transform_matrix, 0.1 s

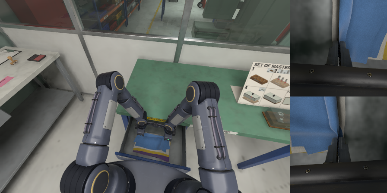R 410 -79 724, 2 0 -100, 100 -1 2, 2. L 411 99 723, 0 0 -100, -100 2 0, 3. Base. Head 10 50. Camera 50 14 1586, 63 11 -77, 17 -98 0
right matrix: 0.013 1.000 0.023 0.410 1.000 -0.013 0.002 -0.079 0.002 0.023 -1.000 0.724; gripper: 0.002
left matrix: -0.019 -1.000 0.001 0.411 -1.000 0.019 -0.001 0.099 0.001 -0.001 -1.000 0.723; gripper: 0.003
base: 0.000 0.000 0.000
head: 0.174 0.873

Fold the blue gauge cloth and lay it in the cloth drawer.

right matrix: 0.014 0.999 0.040 0.412 1.000 -0.014 -0.005 -0.080 -0.004 0.040 -0.999 0.723; gripper: 0.000
left matrix: -0.012 -1.000 0.000 0.411 -1.000 0.012 0.006 0.099 -0.006 0.001 -1.000 0.723; gripper: 0.000
